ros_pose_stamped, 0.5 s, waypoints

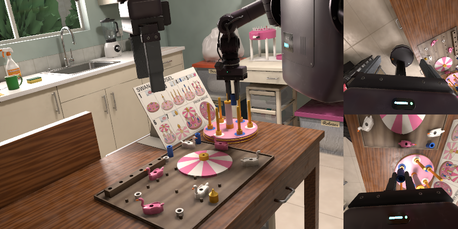R 151 -581 205, 0 0 -100, 79 -61 0, 22. L 444 159 478, 0 0 -100, 21 -98 0, 110. Base. Camera 423 702 586, -1 -95 -31, -99 6 -13
right_pose: {position: {x: 0.1509, y: -0.5810, z: 0.2046}, orientation: {x: -0.898, y: -0.441, z: 0.002, w: 0.001}}
right_gripper: {position: 0.0216}
left_pose: {position: {x: 0.4435, y: 0.1590, z: 0.4777}, orientation: {x: -0.995, y: -0.105, z: 0.001, w: 0.002}}
left_gripper: {position: 0.1100}
base: {forward: 0.0000, left: 0.0000, turn_left: 0.000}

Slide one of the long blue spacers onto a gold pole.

right_pose: {position: {x: 0.1292, y: -0.6167, z: 0.1991}, orientation: {x: -0.892, y: -0.453, z: 0.000, w: -0.001}}
right_gripper: {position: 0.0000}
left_pose: {position: {x: 0.4438, y: 0.1590, z: 0.4780}, orientation: {x: -0.994, y: -0.105, z: 0.001, w: 0.002}}
base: {forward: 0.0001, left: 0.0000, turn_left: 0.000}
